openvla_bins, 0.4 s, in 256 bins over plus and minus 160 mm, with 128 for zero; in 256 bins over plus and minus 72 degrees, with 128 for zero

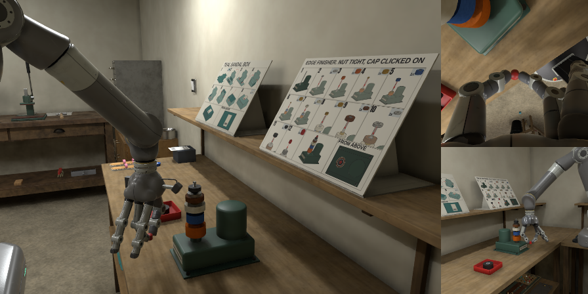R -196 232 943, 0 97 23, -37 22 -90, 12, tips 0 -18 175, 30 109 170, 0 17 177, -30 107 170. Camera 543, 0 -97 -23

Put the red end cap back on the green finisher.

161 52 124 128 128 128 0 128 128 128 128 125 130 128 128 128 128 124 130
